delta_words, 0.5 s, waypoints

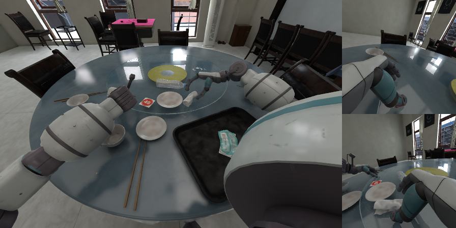R 129 404 580, -60 72 -34, -67 -22 71, 66, tips 22 13 153, 30 97 155, 6 100 155. L -262 418 556, 14 70 70, 97 4 -24, 61, tips 21 -17 154, 30 -99 155, 6 -98 154. Camera 480, 0 71 70, 100 0 0

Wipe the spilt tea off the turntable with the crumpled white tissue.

R left 1 down 8 tipaway 0 close 17t500508500i500489500m500490500 L left 1 down 9 away 1 tipnear 1 tipright 1 open 1t500500500i500500500m497496502
